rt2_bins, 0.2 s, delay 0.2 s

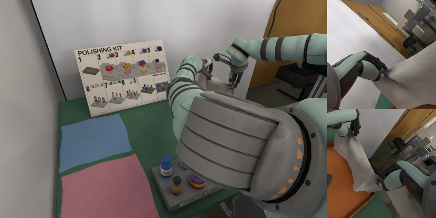R 636 57 136, -2 16 -99, 77 -63 -12, 0, tips 14 37 102, 18 49 105, 3 48 104. L 783 135 136, 48 -27 -84, -70 45 -55, 0, tips 13 -38 102, 20 -47 105, 4 -48 104. Base. Camera -106 303 532, 81 5 -58, 6 -100 0

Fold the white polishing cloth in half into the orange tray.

0 125 134 121 128 128 128 255 128 128 128 128 128 128 128 128 128 124 134 122 129 131 128 255 128 128 128 128 128 128 128 128 128 128 128 128
